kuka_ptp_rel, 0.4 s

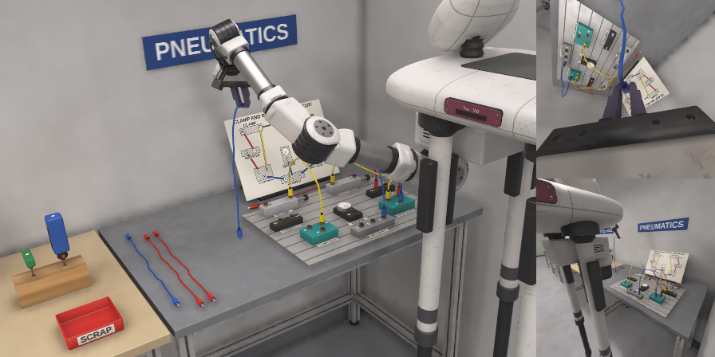R joints -78 108 56 64 64 111 43, 676 322 462, 29 -32 -90, 73 68 0, 14. Torso joints 677. Base. Camera -708 1072 892, 79 -47 -39, -53 -85 -6

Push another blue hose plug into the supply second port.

PTP_REL {A1 4.76, A2 0.91, A3 1.77, A4 -8.85, A5 1.54, A6 3.10, A7 9.78}
GRIP(0.4)
